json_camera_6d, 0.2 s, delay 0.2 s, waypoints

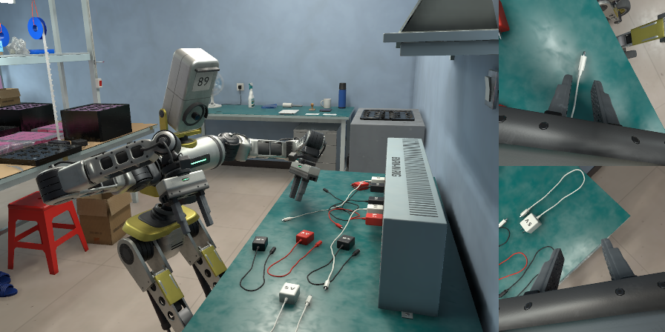R -122 137 1007, 38 91 -17, -76 20 -62, 54. L 164 108 1527, -30 95 8, -48 -23 85, 28. Base. Camera 605, -3 -96 -27
{"right": {"position": [-0.122, 0.137, 1.007], "rotation": [0.533, -0.362, -0.765, -0.758, 0.197, -0.621], "gripper": 0.054}, "left": {"position": [0.164, 0.108, 1.527], "rotation": [-0.824, -0.220, -0.522, -0.477, -0.227, 0.849], "gripper": 0.028}, "base": [0.000, 0.000, 0.000]}

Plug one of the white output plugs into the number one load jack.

{"right": {"position": [-0.122, 0.137, 1.007], "rotation": [0.532, -0.362, -0.765, -0.758, 0.197, -0.621], "gripper": 0.054}, "left": {"position": [0.159, 0.123, 1.526], "rotation": [-0.814, -0.220, -0.537, -0.494, -0.222, 0.841], "gripper": 0.028}, "base": [0.000, 0.000, 0.000]}
